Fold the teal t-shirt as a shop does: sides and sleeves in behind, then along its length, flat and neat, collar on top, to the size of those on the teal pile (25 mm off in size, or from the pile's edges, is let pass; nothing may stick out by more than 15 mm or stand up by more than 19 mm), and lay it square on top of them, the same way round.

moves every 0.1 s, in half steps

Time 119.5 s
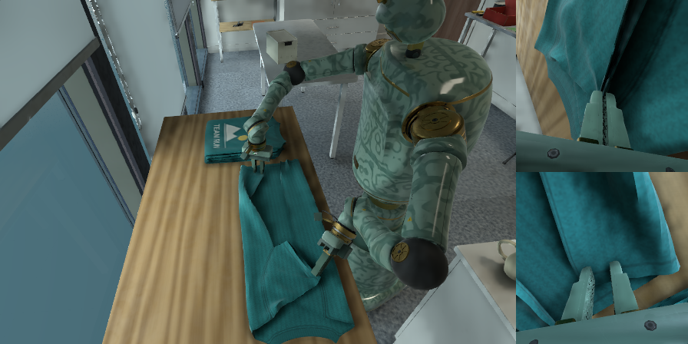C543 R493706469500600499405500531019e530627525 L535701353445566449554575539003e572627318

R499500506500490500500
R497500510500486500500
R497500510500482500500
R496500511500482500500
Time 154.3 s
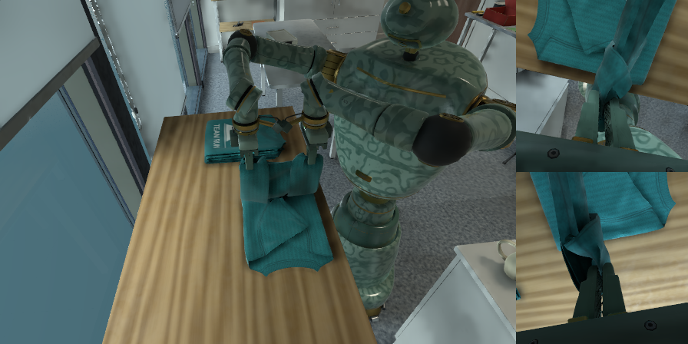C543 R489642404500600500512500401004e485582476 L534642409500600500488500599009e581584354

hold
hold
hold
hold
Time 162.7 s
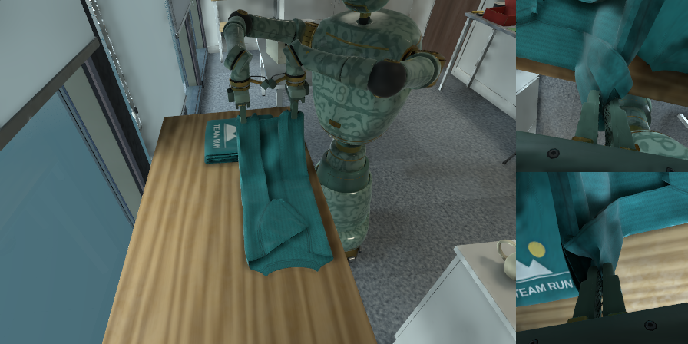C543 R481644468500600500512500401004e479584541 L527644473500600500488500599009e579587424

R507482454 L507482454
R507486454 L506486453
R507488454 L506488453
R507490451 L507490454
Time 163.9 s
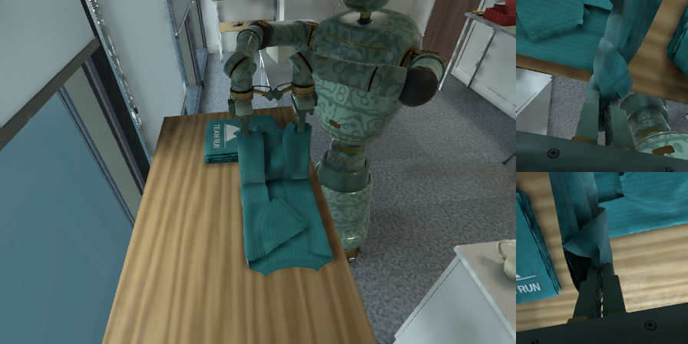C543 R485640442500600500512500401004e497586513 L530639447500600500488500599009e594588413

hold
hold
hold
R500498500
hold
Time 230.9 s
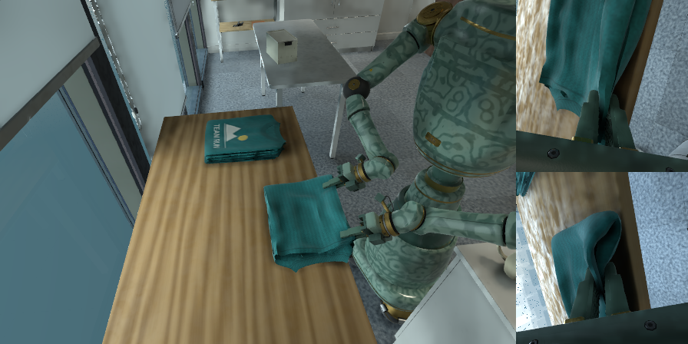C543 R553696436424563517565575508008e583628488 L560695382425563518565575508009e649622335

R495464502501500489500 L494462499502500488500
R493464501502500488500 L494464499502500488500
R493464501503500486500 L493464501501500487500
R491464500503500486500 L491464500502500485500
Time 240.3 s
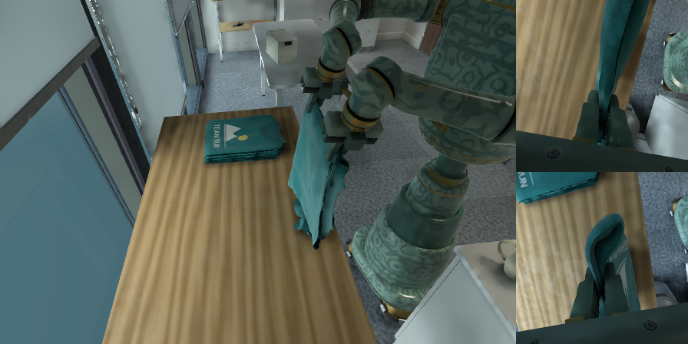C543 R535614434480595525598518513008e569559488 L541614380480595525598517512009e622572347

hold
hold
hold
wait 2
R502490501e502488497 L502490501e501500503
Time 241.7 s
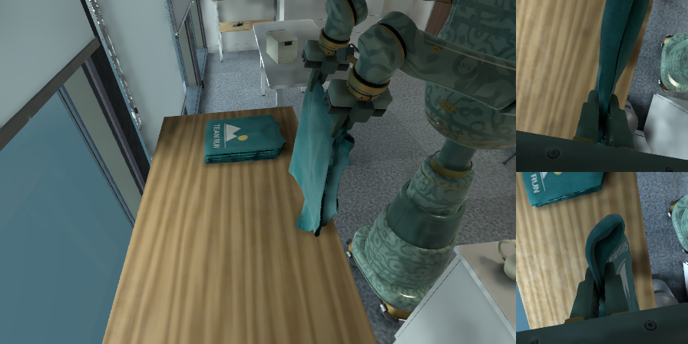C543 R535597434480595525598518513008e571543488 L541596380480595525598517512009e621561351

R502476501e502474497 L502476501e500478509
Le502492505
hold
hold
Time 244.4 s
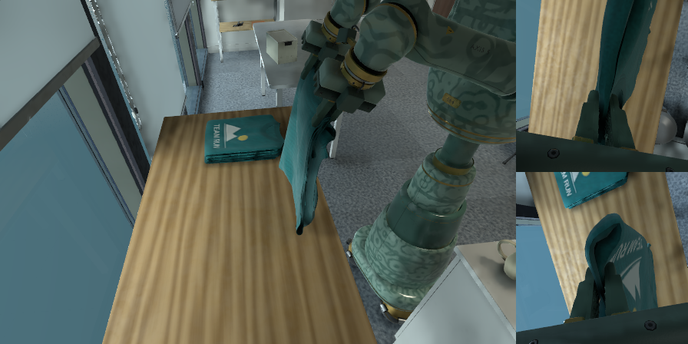C543 R528585427462588528592539503008e575535479 L528585372462589526592538503009e619556354

R488480489499506513500 L479480488499506513500
R490482490499504511500 L481482489500506512500
R491486491500504509500 L485484489500504509500
R495490493501504507500 L489488491499502506500
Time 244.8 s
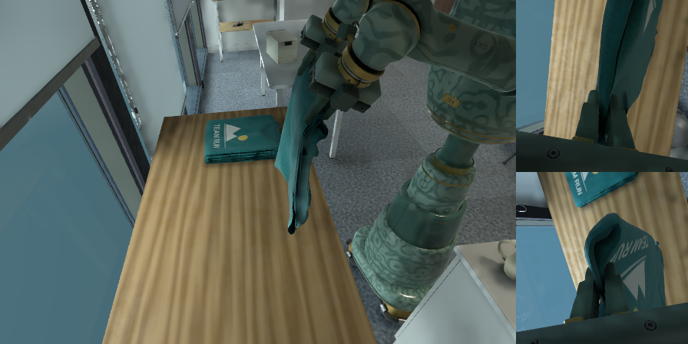C543 R525582424457585529589545500008e576534476 L524582370457586528589545500009e618554355

R497492496500502504500 L491490495499502506500
hold
hold
R502498501
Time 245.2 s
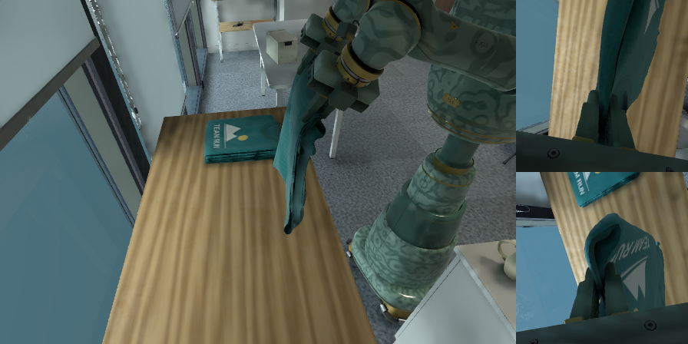C543 R525582424456585529589546499008e577534475 L523581370455585528588547499009e618553356

hold
hold
hold
hold
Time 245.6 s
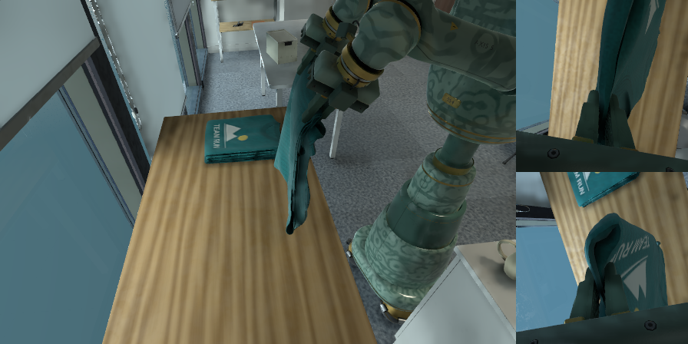C543 R525582424456585529589546499008e577534475 L524581370455585528588547499009e618553356

hold
hold
hold
hold
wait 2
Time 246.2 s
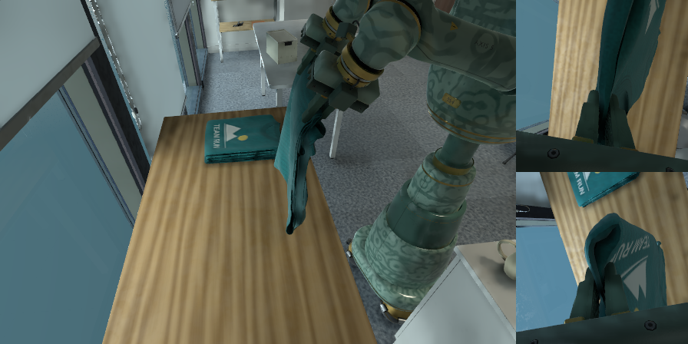C543 R525582424456585529589546499008e577534475 L524581370455585528588547499009e618553356

hold
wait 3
B502499501
B505499501
B508498502
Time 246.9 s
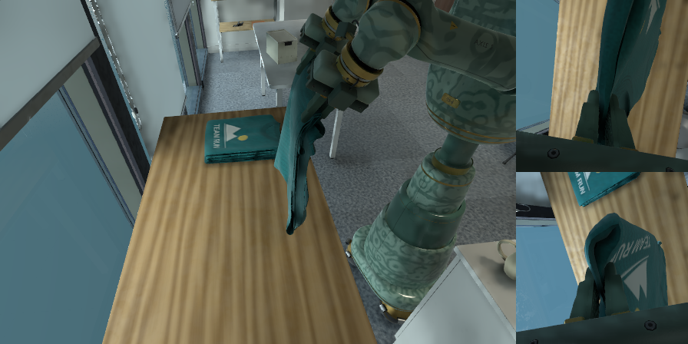C543 R524581424456585528589546499008e576534475 L523581370455585528588547499009e617553356

B511497502
B513496503
B515496503
B516496503
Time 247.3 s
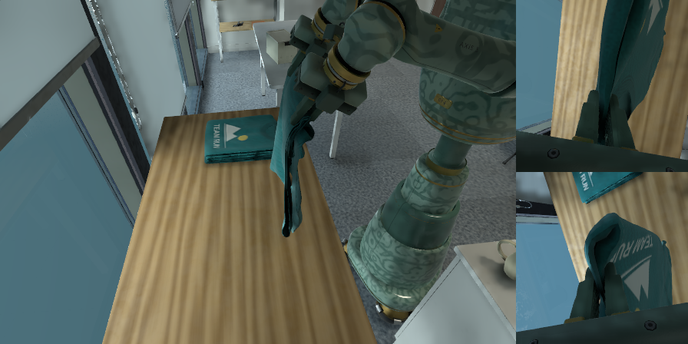C543 R519582422456585528589546500008e570534474 L518581368455585528588547500009e613553355

B518495504
B520495504
B522494504
B523494505
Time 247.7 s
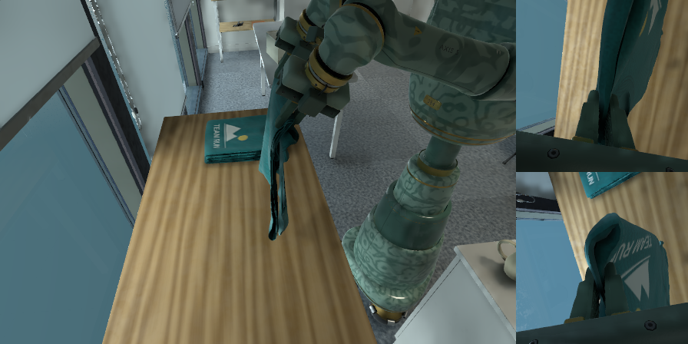C543 R510582419455585528589546501008e562534472 L509581365455585527588547501009e605553353

B523493505
B524494505
B525494505
B525493505
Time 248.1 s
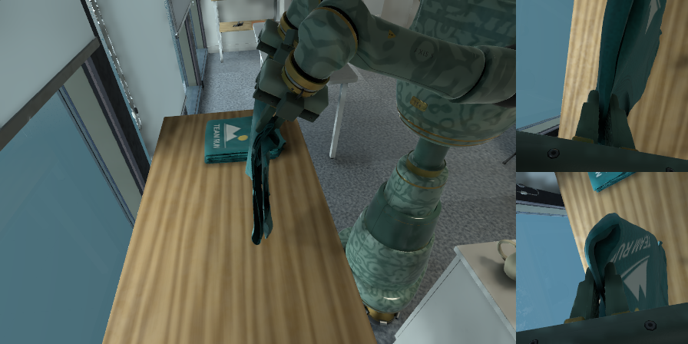C543 R500582416455585527589546502008e551534469 L500581362454585526588547502009e596553352

B524493505
B524494505
B523494505
B522494505
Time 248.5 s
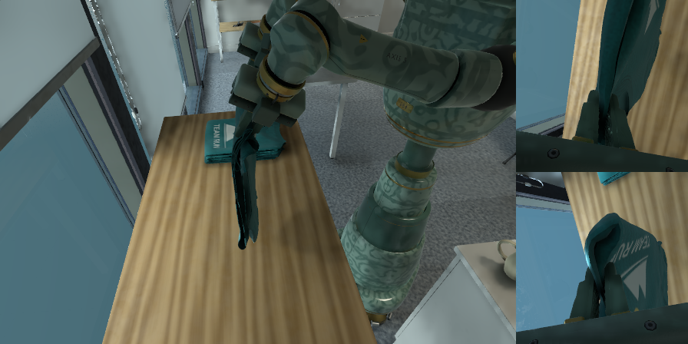C543 R490582413454585526589546504008e540534467 L491581359454585526588547504009e587553350

B521494505
B519495504
B517495503
B516496503
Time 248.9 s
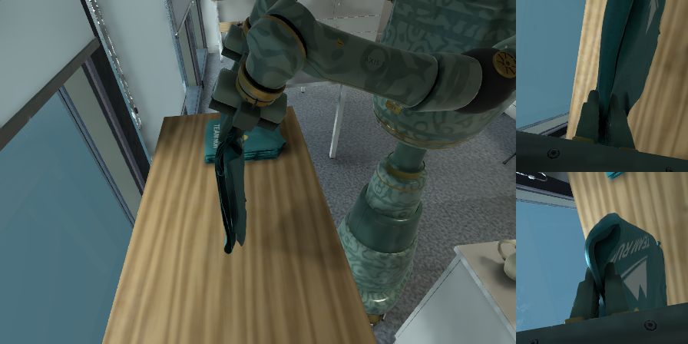C543 R483582410454585526589546505008e532534465 L485581356454585525588546505009e580553348

B514496503
B511497502
B509498502
B506498502
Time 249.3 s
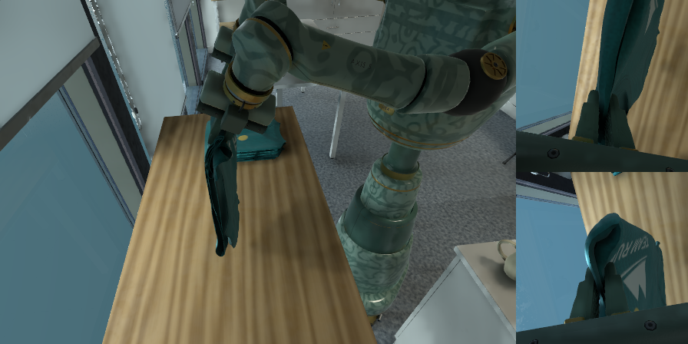C543 R478582409454585525589546505008e526534463 L480581355454585525588546505009e576553347

B504499501
hold
B502500500
B505501501
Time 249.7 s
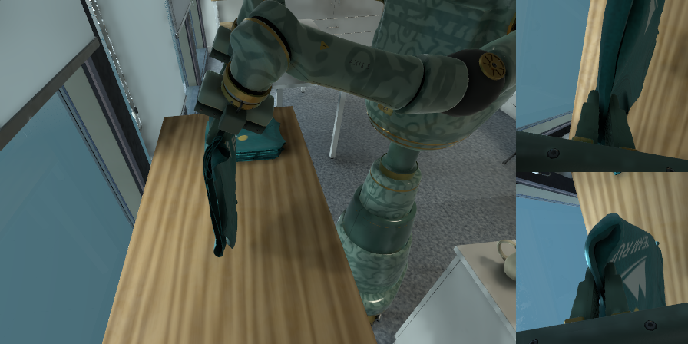C543 R477582408454585525588546505008e525534463 L479581354454585525588547505009e575553347

B508502503
B511502503
B514502504
B517503505
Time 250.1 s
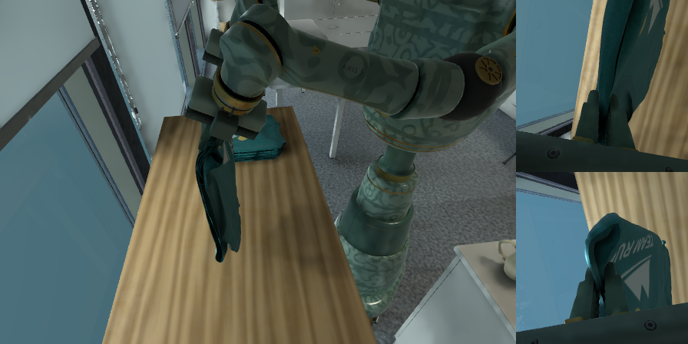C543 R473582404454585525588546506008e521534459 L476581349453585524588547506009e572553344

B519503506
B521504506
B522504506
B523504506
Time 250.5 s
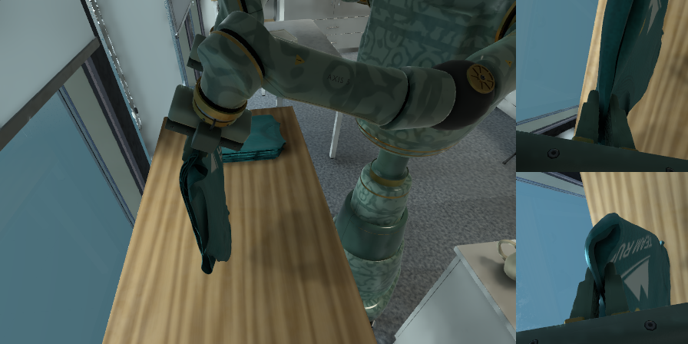C543 R466582396453585524588546508008e514534453 L470581342453585523588547508009e566553338

B524504506
B524504507
B523504507
B522504506
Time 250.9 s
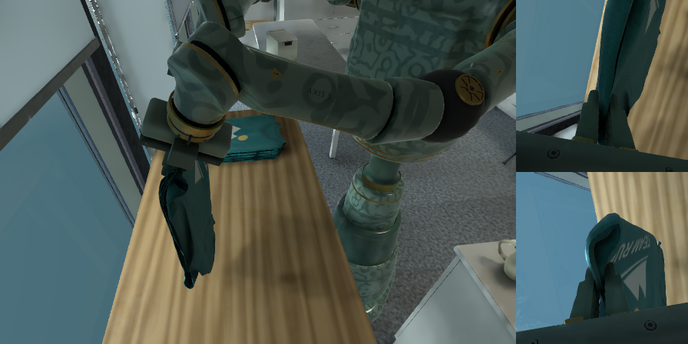C543 R459582387453585523588546510008e505534445 L464581333453585523588547510009e560553332

B520504505
B519503505
B517503505
B514502504
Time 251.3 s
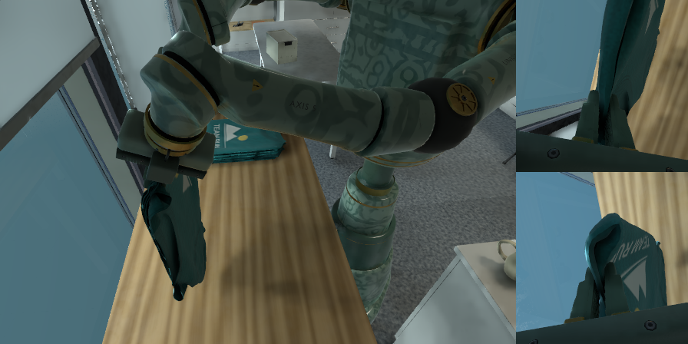C543 R454582381452585523588546511008e498534439 L459581327452585522588547511009e555553326

B511502503
R503498502499500502500 B508501503
B505501502
hold
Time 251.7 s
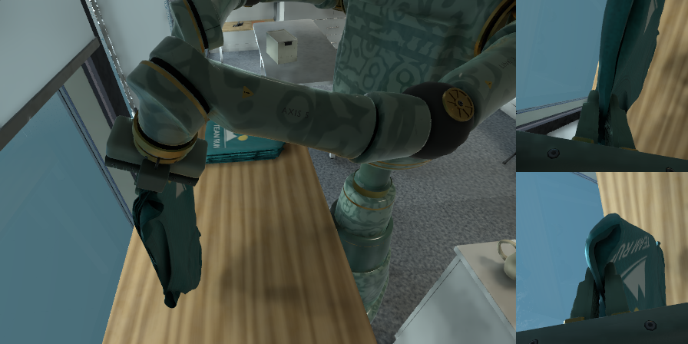C543 R451582378452585522588547511008e495534436 L457581324452585522588547511009e553553324

hold
hold
hold
hold
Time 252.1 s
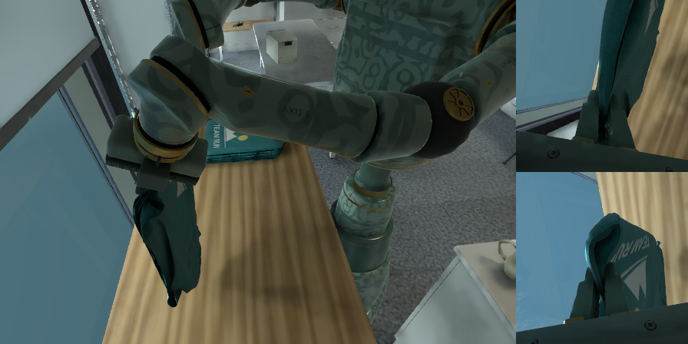C543 R451582378452585522588547511008e495534436 L457581324452585521588547511009e553553324

hold
hold
hold
hold
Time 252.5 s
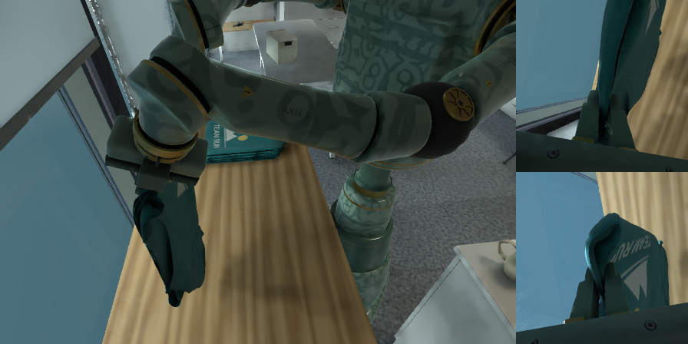C543 R451582378452585522588547511008e495534436 L457581324452585522588547511009e553553324

hold
hold
hold
R503504502 L503502502
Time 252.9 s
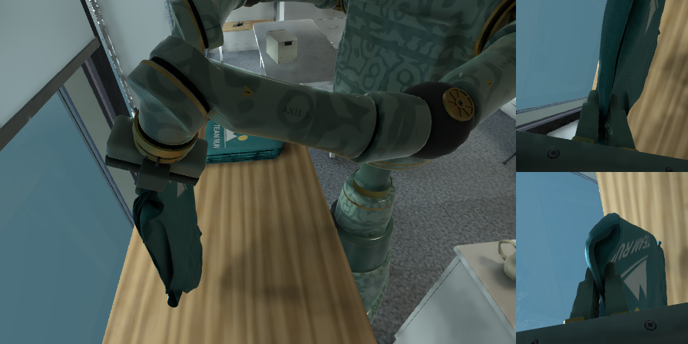C543 R451582378452585522588547511008e495534436 L457581324452585522588547511009e553553324

R503508502 L503508502499500502500
R506516501499500502500 L506516501
R508522502500500504500 L509522500500500504500
R510530503500500504500 L511530501
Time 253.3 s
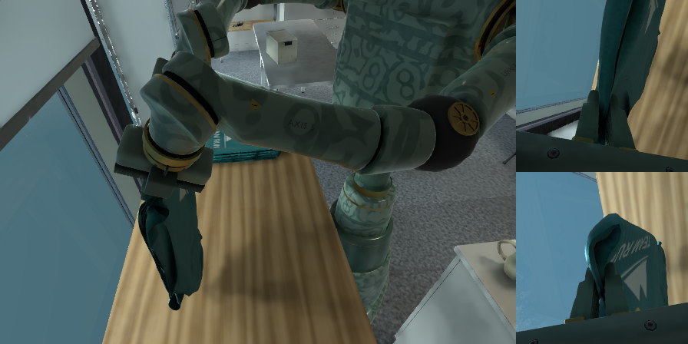C543 R452586378450584522587548511008e494535437 L458585324450584521587548511009e555557322

R514534503500500504500 L514534503500500504500
R519536504 L519536504500500504500
R521536503500500504500 L521536503500500504500
R523536504 L524536502500500504500
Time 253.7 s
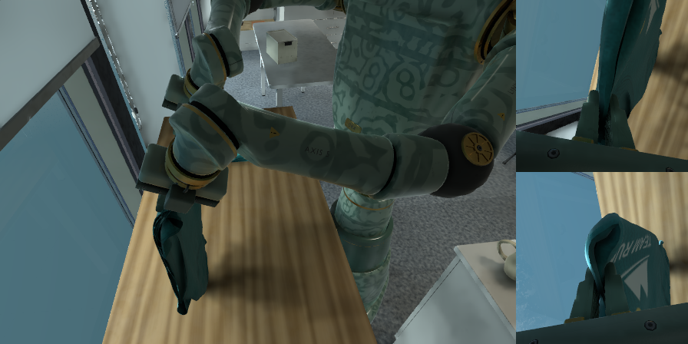C543 R456594378448583521585551511008e493538438 L462593325448583521586551511009e560564318

R526534503499500502500 L526536503
R529534505499500502500 L529534505501500503500
R531534506 L531532506501500503500
R533532507501500503500 L534532505
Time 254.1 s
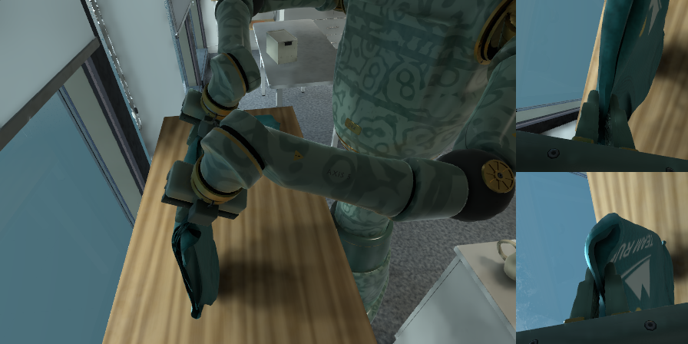C543 R462602379447582521585552511008e493541438 L468601326447582521585552511009e567571314

R533530507 L532532504499500502500
R531530506 L532532504
R532532504 L531532506
R532532504 L531530506
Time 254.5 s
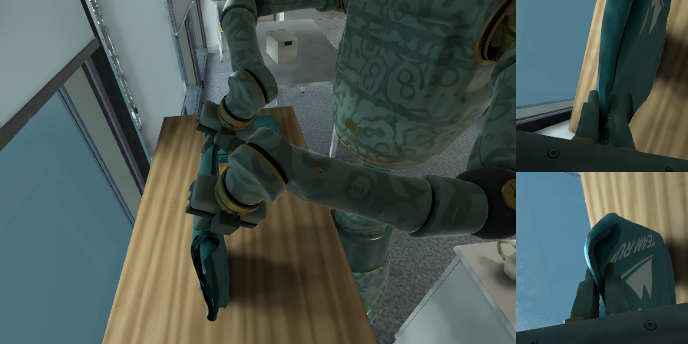C543 R468608380446582521584553511008e493543437 L474608327446582520584553511009e575576311

R531532506499500502500 L531530506
R531530506 L532530504
R534530505 L532532504
R534530505 L532530504
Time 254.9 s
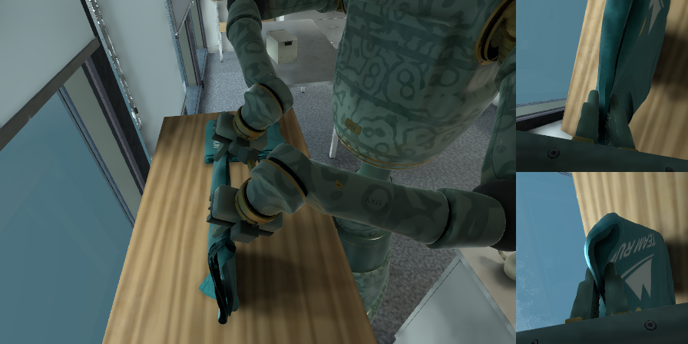C543 R475615381445581521584553511008e493546436 L481615327446582521584553511009e581580309

R534530505 L534530505
R531530506 L534530505
R531530506 L534530505
R534530505 L532530504
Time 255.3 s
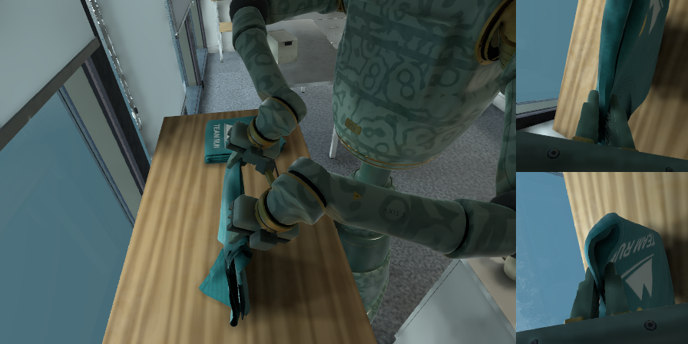C543 R481622382446581521584553511008e495549435 L488621328446582520584553511009e588584307

R534530505 L532530504
R532530504 L533530507
R531530506 L534530505
R533530507 L534530505
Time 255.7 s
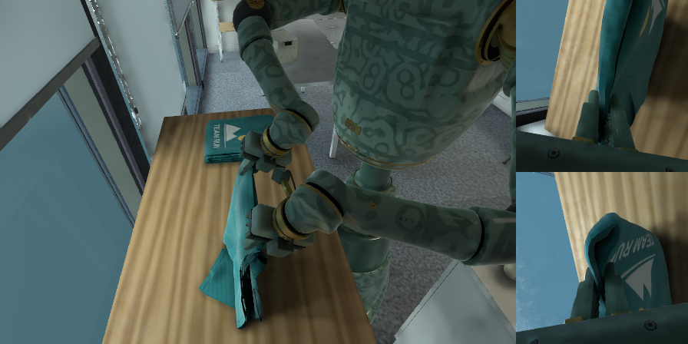C543 R488629383445581521584554511008e496552432 L495628329446582520584553511009e595587307

R534530505 L532530504
R534530505 L532530504
R532530504 L532530504
R531530506 L534530505
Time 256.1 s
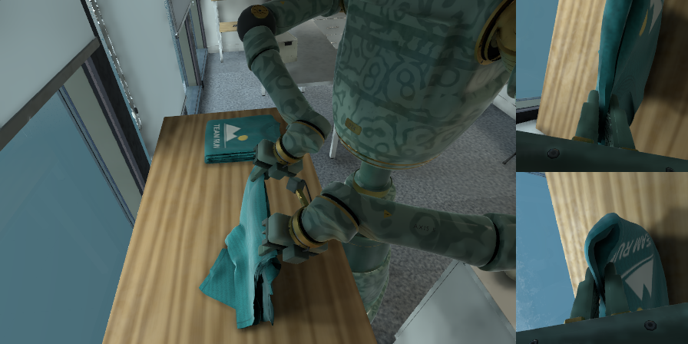C543 R495635383445581521584554511008e499556430 L501635330446582521584553511009e602589306

R531530506 L533530507
R531528506 L532528504
R529526505 L528526504
R526524503 L524522502
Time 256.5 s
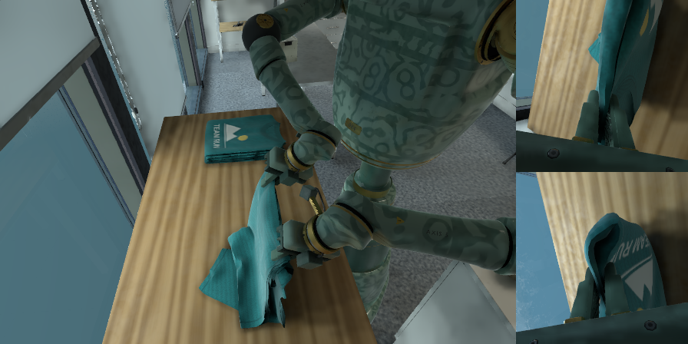C543 R501642384446581521584553511008e501560428 L507641331446582521584553511009e608590306

R519518504 L520520504
R514512503 L514512503
R510508503 L511508501
R506504501
